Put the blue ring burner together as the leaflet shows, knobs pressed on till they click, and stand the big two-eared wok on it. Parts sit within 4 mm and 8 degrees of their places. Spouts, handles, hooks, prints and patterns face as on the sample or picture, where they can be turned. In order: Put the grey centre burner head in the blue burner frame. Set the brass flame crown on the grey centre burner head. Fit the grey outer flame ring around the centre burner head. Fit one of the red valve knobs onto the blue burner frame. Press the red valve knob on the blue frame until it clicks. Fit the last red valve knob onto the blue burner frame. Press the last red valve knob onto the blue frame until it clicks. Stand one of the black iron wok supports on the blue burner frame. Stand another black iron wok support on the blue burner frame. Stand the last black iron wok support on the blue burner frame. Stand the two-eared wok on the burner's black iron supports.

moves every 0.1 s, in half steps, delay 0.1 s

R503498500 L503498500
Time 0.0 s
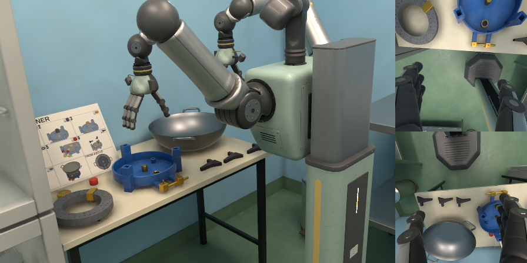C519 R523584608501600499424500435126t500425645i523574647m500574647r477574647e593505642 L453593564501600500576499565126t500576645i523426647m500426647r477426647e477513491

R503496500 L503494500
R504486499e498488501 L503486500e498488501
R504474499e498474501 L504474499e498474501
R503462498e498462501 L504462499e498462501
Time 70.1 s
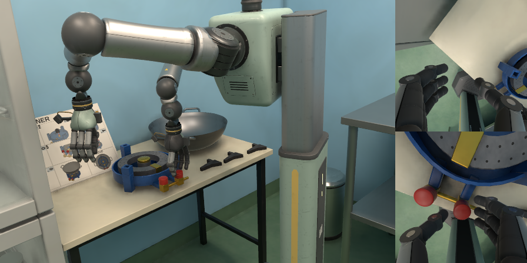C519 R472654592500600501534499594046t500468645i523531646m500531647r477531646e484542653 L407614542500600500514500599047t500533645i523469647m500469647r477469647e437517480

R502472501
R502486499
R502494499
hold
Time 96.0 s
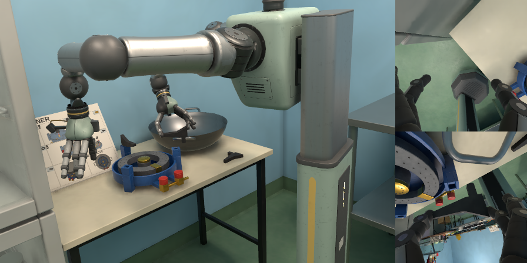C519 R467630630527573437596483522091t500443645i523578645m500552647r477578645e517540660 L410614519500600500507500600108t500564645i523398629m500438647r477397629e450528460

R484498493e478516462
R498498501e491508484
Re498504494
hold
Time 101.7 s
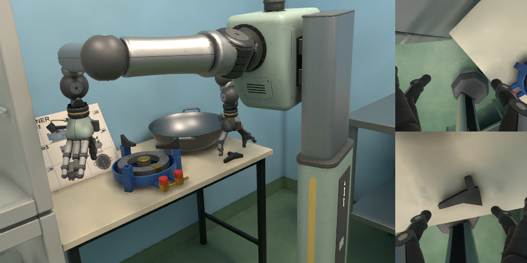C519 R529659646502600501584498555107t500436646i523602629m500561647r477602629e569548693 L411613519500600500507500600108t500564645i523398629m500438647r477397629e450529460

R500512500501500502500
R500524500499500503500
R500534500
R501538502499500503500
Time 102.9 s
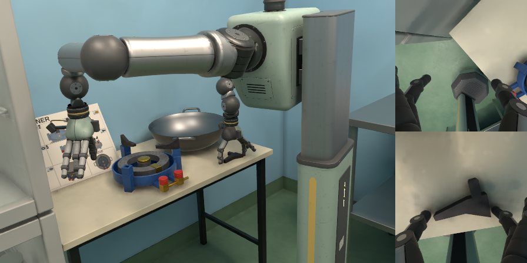C519 R528669646500600501584499555108t500436645i523602629m500562646r477602629e569554692 L411613519500600500507500600108t500564645i523398629m500438647r477397629e450529460

R504496500t500503500m500498500
Rt500506501m500495500
Rm500495500
Rm500495500
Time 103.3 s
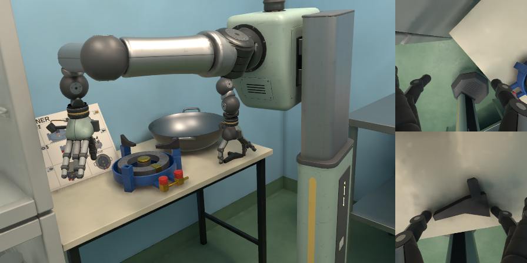C519 R528669646500600501584499555104t500438644i523602629m500560647r477602629e569554692 L411613519500600500507500600108t500564645i523398629m500438647r477397629e450529460

Rm500495500
Rt500502500m500495500
Rt500503500m500499500
Rt500499500m500498500
Rt500503501i500498502m500491501r500498502
Rt500508501i500494505m500485501r500494505
Rt500511501i500494505m500483501
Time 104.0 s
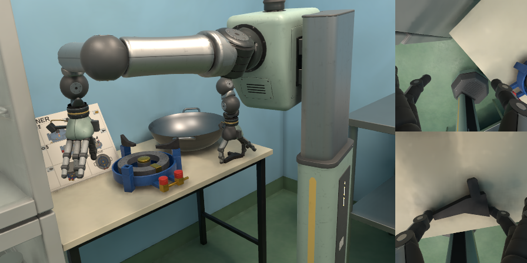C519 R528669646500600501584499555096t500441645i523602629m500555646r477602629e569554692 L411613519500600500507500600108t500564645i523398629m500438647r477397629e450529460

Ri500494505r500494505
R500496500t500512501i500494505m500483500r500494505
R499486503i500493505r500493505
R497474503i500493505r500493505
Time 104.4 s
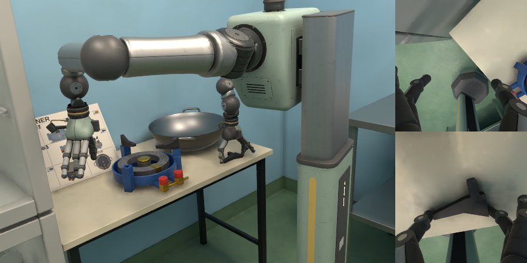C519 R528668646500600501584499555093t500442645i523595635m500553647r477595635e569554692 L411613519500600500507500600108t500564645i523398629m500438647r477397629e450529460

R494464507i500494504r500494504
R491460510i500494503r500494504
R490460513
R489468511i500496502
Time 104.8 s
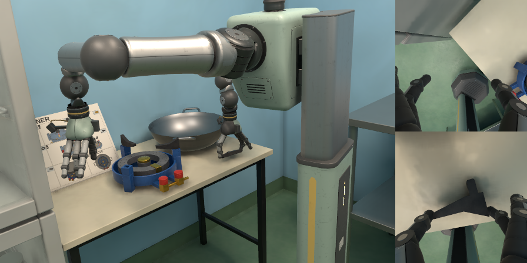C519 R527662647500600501584500555093t500442645i523587641m500553647r477587641e570550693 L411613519500600500507500600108t500564645i523398629m500438647r477397629e450529460

R494482507i500495503
hold
hold
hold
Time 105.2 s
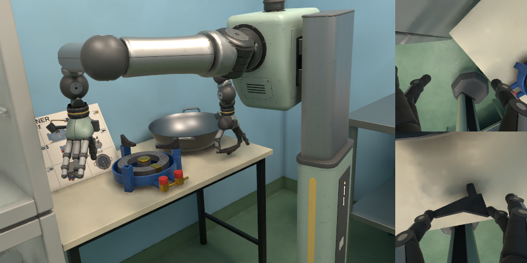C519 R525658649500600501584499555092t500443645i523581644m500552647r477585642e570548694 L411613519500600500507500600108t500564645i523398629m500438647r477397629e450529460

hold
hold
hold
R500500500
hold
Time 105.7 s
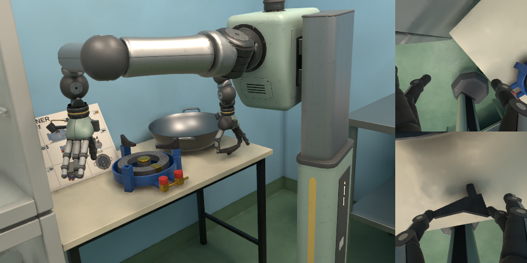C519 R525658649500600501584499555092t500442645i523580645m500552647r477585642e570548694 L411613519500600500507500600108t500564645i523398629m500438647r477397629e450529460

hold
hold
R499484503t500518500i500502499m500473498r500502499
R495468504t500527499m500461494
R485456500499510503500i500501499m500461494
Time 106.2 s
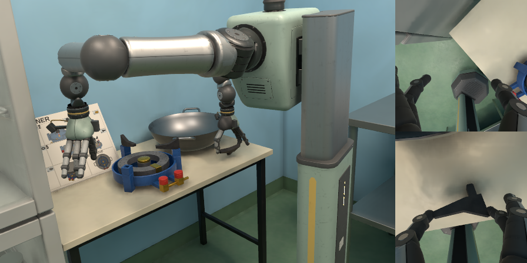C519 R524657649500600501584499555092t500443645i523580645m500552647r477586642e570547694 L411613519500600500507500600108t500564645i523398629m500438647r477397629e450529460

R472450490496522506500t500527499m500461494r500502498
R453438474492540512500i500499500
R434426460490558517500i500498501r500501499e482472499
R424422453489566520500i500497501r500496502e470470495
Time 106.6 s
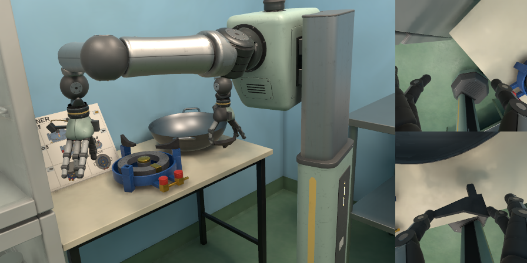C519 R518647647495600498592505540091t500443646i523581644m500552647r477587641e570543694 L411613519500600500507500600108t500564645i523398629m500438647r477397629e450529460

R422420452487568521500r500494503e466476490
R422420452487568521500e456474488
R424420451487568521500r500495502e447468483
R424420451487568521500m500460494r500495502
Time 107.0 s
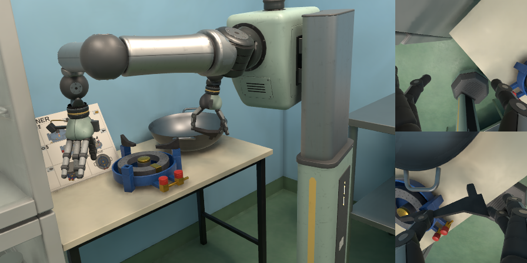C519 R500630636479598495597521489091t500443646i523578645m500552647r477583643e562537692 L411613519500600500507500600108t500564645i523398629m500438647r477397629e450528460

R424424451487568521500
R419438451482568520500
R417458450479568522500
R413484447472566522500
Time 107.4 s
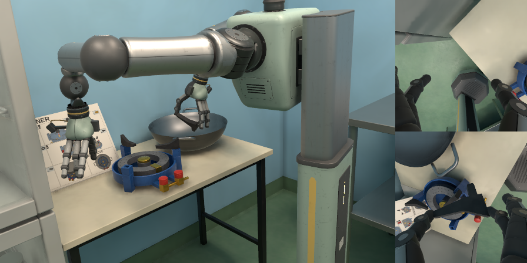C519 R482614626463593500575530441091t500444646i523578645m500552647r477578645e547530686 L411613519500600500507500600108t500564645i523398629m500438647r477397629e450529460

R410508444469562524500
R408528445465560525500e441550462
R408540445463558526500
R408546445463558526500
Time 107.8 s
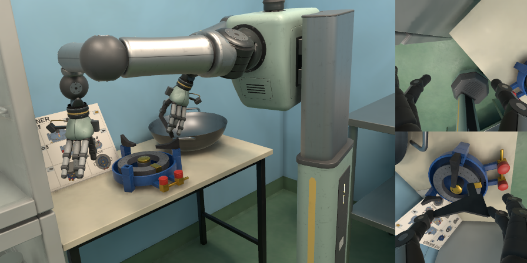C519 R461615613449586501534521408091t500444646i523578645m500552647r477578645e533536676 L410613519500600500507500600108t500564645i523398629m500438647r477397629e450528460

R411548446463556526500
R413546447463554526500
R419542451467550524500
R442530463475536519500e476548452
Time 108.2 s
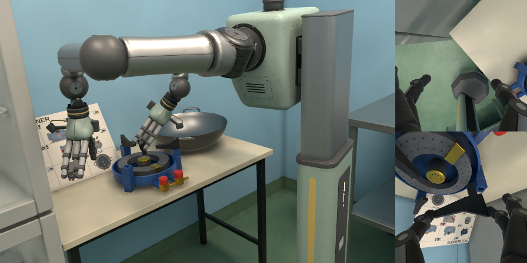C519 R440625601435576504490496401091t500444646i523578645m500552647r477578645e523553665 L410613519500600500507500600108t500564645i523398629m500438647r477397629e450528460

R466518480484522513500
R486508493492512508500
R500502500
hold
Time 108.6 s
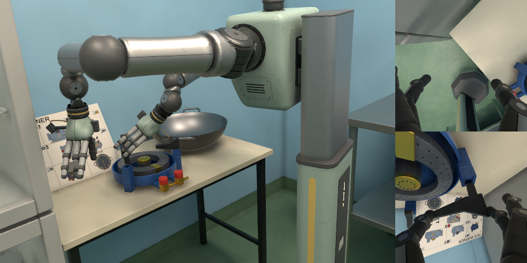C519 R431631595429570508471482406091t500444646i523578645m500552647r477578645e519561657 L410613519500600500507500600108t500564645i523398629m500438647r477397629e450528460

hold
hold
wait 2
R504494500
hold
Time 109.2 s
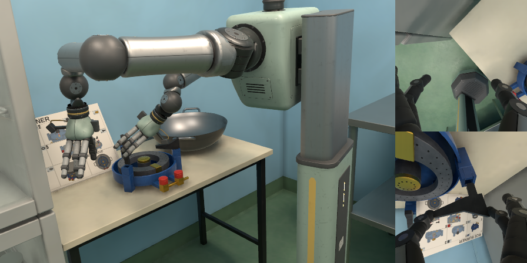C519 R431631595429570508471482406091t500444646i523578645m500552647r477578645e519561657 L410613519500600500507500600108t500564645i523398629m500438647r477397629e450528460

hold
hold
R501502497502502506500
R503508497505504511500
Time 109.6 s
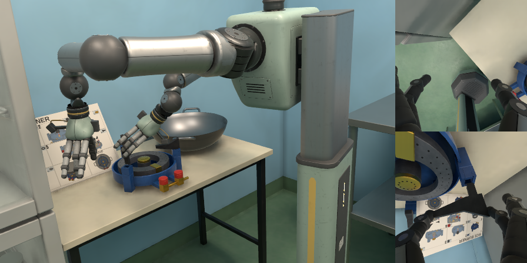C519 R431630595429570509471482406091t500444646i523578645m500552647r477578645e519561657 L410613519500600500507500600108t500564645i523398629m500438647r477397629e450528460

R503516497
R504522498502502504500
R503524501
R503524501
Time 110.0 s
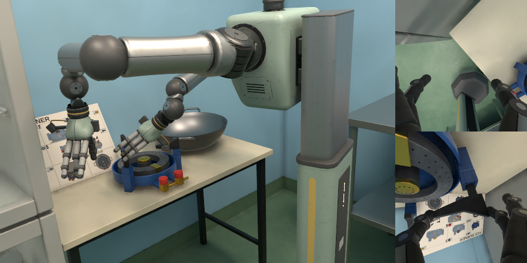C519 R430635595426566512470483406091t500443646i523578645m500552647r477578645e519563656 L410613519500600500507500600108t500564645i523398629m500438647r477397629e450528460

R504522500
R504518500
R504510500
hold
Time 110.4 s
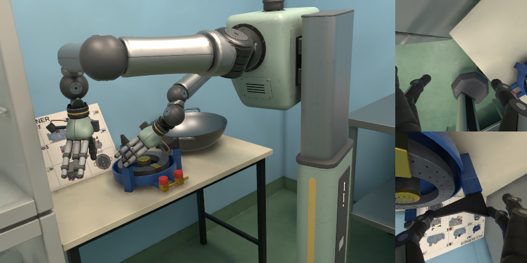C519 R430640595426566512470483406091t500443646i523578645m500552647r477578645e518564655 L410613519500600500507500600108t500564645i523398629m500438647r477397629e450528460

hold
Rt500520500m500470497
R503496501498502501500t500507500m500490500
Rt500499500m500500501
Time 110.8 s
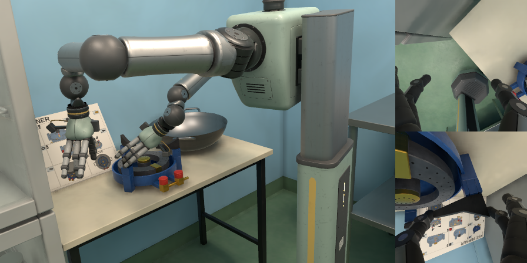C519 R431640595426566512470483406091t500443646i523578645m500552647r477578645e518564655 L410613519500600500507500600108t500564645i523398629m500438647r477397629e450528460

Rm500501500
Rt500499500
Rm500500499
Rt500498501m500502500
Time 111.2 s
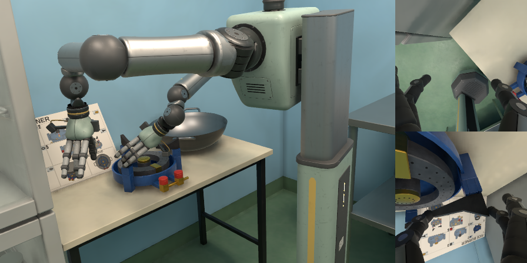C519 R431640595426566512469482407096t500441645i523578645m500554647r477578645e519564655 L411613519500600500507500600108t500564645i523398629m500438647r477397629e450528460

Rt500494501i500508496m500507500r500508496
Rt500493500i500516491m500508500r500514492
R502496499t500496499i500517490m500505500r500514492
R502484499t500499499i500515490r500513492
R504470500i500510493r500510493
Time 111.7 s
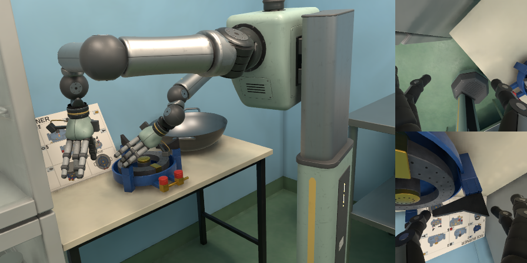C519 R430639595426566512469482407109t500435646i523591638m500561647r477590639e519564655 L410613519500600500507500600108t500564645i523398629m500438647r477397629e450528460

R504454500t500501500i500507495r500508493e499488509
R503444501r500505495e498486505
R502448499r500504497
R502462499i500502498
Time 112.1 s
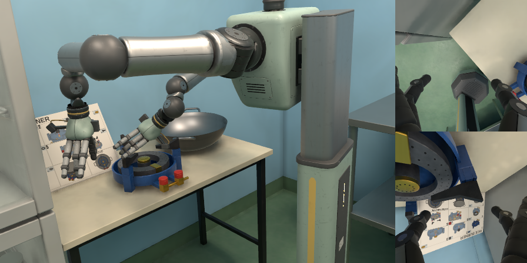C519 R431631595426566512469482407109t500436645i523601631m500562647r477600631e519562657 L411613519500600500507500600108t500564645i523398629m500438647r477397629e450528460

R503480501
hold
hold
hold
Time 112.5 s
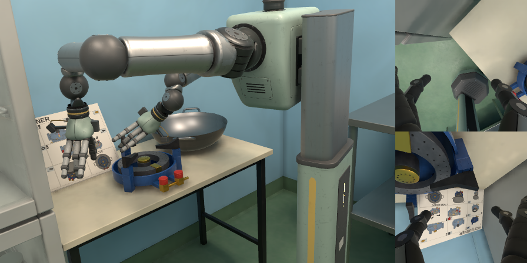C519 R431626595426566512469482407108t500436645i523601631m500562647r477603629e519562657 L410613519500600500507500600108t500564645i523398629m500438647r477397629e450528460

Lt500501500i500501501m500499500r500502501
Lt500504501i500508506m500496500r500508506
Lt500508501i500518513m500492500r500518512
Lt500510500i500524515m500490500r500523514
Lt500508500i500521512m500492500r500521512
hold
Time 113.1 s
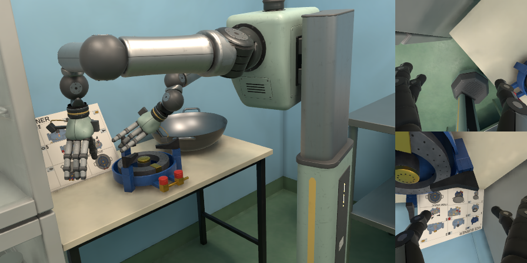C519 R431626595426566512469482407108t500436645i523601631m500562647r477603629e519562657 L410613519500600500507500600126t500573645i523417643m500428647r477417642e450528460

Lr500506503
hold
Li500501500
Ri500501499m500501500r500499501
Rt500496500i500495504m500504500r500492506
Rt500492501i500484511m500508501r500483512
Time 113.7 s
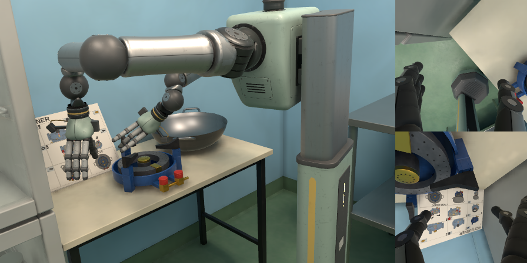C519 R431626595426566512469482407108t500436645i523601631m500562647r477602629e519562657 L410613519500600500507500600126t500576645i523426647m500426647r477426647e450528460

Rt500490500i500482512m500510500r500478514
Rt500492499i500482509m500507500r500479511
hold
Rm500501500r500493503
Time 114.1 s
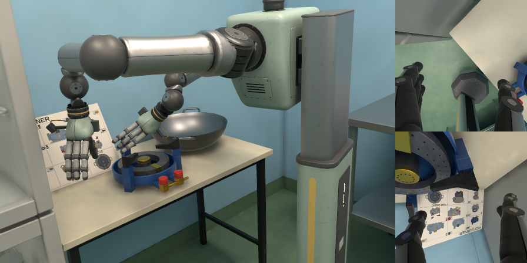C519 R431626595426566512469482407126t500427645i523579646m500573647r477581644e519562657 L410613519500600500507500600126t500576645i523426647m500426647r477426647e450528460

Ri500499499
Rt500499500
B503499500
B513497500
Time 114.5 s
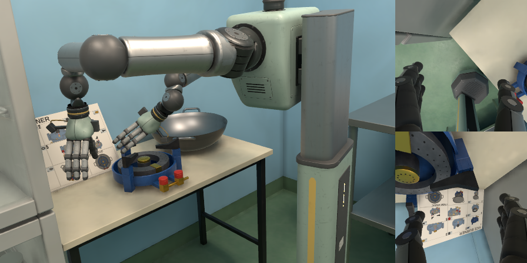C519 R431626595426566512469482407126t500424644i523574646m500574647r477574647e519562657 L410613519500600500507500600126t500576645i523426647m500426647r477426647e450528460

B527494501
B537491501
B538490500
B533492500
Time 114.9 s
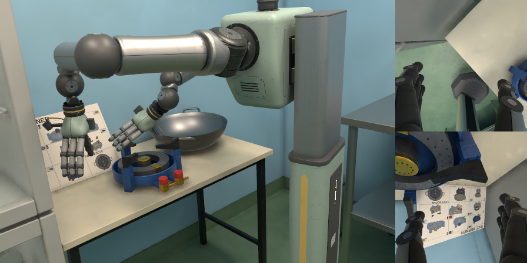C519 R424626602426566512469482407126t500424645i523574646m500574647r477574647e512562664 L404613526499600501507499600126t500576645i523426647m500426647r477426647e443528468

B522495500
hold
hold
hold
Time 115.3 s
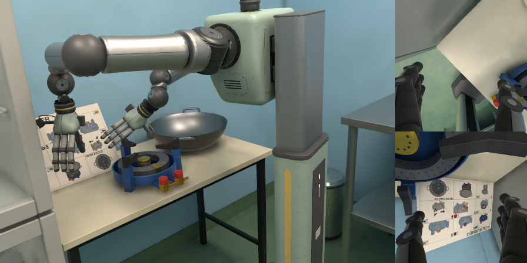C519 R416626611426566512469482407126t500424645i523574646m500574647r477574647e505562672 L396614535500600500507500600126t500576645i523426647m500426647r477426647e437528475

hold
hold
hold
hold
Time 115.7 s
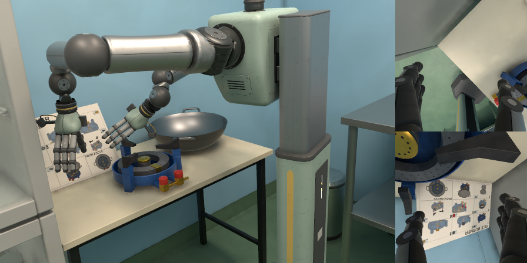C519 R417626610426566512469482407126t500424645i523574646m500574647r477574647e506562672 L398613534500600501507500600126t500576645i523426647m500426647r477426647e437528475

hold
hold
hold
R509500518499500498500t500503500i500497500m500498500r500498500 L512500514t500497500i500502500m500503500r500503500
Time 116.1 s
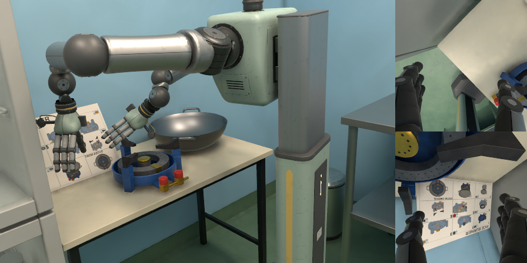C519 R417626610426566512469482407126t500424645i523574646m500574647r477574647e506562672 L397613534500600500507500600126t500576645i523426647m500426647r477426647e437528475

R518500538500498496500t500507500i500493500m500494500r500494500 L524502531t500494500i500506500m500506500r500506500
R532500567501496491500t500509500i500491500m500491500r500491500 L538504551499500503500t500491500i500509500m500509500r500509500
R544500592500494489500t500510500i500490500m500490500r500490500e554476569 L551506566500500504500t500490500i500510500m500510500r500510500
R550500605499494487500t500510500i500490500m500490500r500490500e563468576 L556506574502500504500t500491500i500510500m500510500r500510500
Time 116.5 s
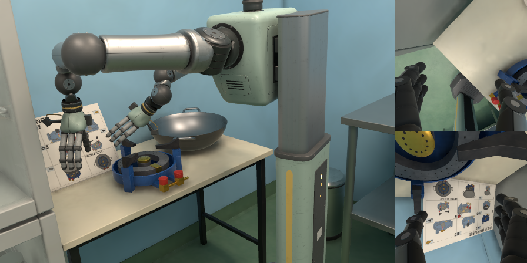C519 R421626618428569511470483406119t500430645i523567647m500567647r477567647e510561678 L402614540499600500507500600120t500570646i523433647m500432647r477432647e435527478

R551502609500494485500t500508500i500489500m500490500r500490500e568468571 L557506576502500504500t500492499i500510499m500510499r500510499
R550502611500494485500t500507500i500489500m500490500r500490500 L557508576502500504500t500494499i500511499m500510499r500510499
R550502611500494485500t500506499i500489500m500489499r500489499 L557508576502500504500t500494499i500511500m500510500r500511500
R552502611500494485500t500507499i500489500m500489499r500490499 L555508577t500493499i500511500m500511500r500511500e470482575
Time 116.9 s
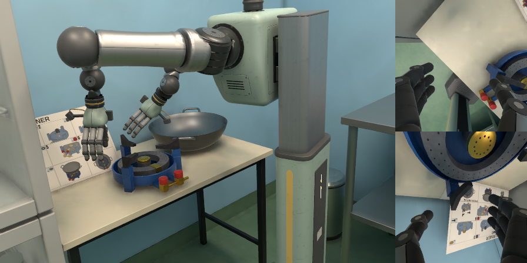C519 R431627641435576508473486405097t500441645i523554646m500555647r477555647e526554694 L413616557496600500507500600097t500560645i523446646m500446647r477446646e429525489

R553504612500494485500t500507500i500489500m500489500r500489500 L557508576502500504500t500492499i500511500m500511500r500511500e472482580
R552504611501494487500t500508500i500488500m500489500r500489500 L556508574t500491500i500511500m500512500r500511500e477476587
R552502611501494487500t500509500i500488500m500489500r500489500 L556508574502500504500t500491500i500511500m500511500r500512500e482470594
R552502611500494485500t500510500i500488500m500489500r500489500 L555506575t500490500i500512500m500512500r500512500e487480600
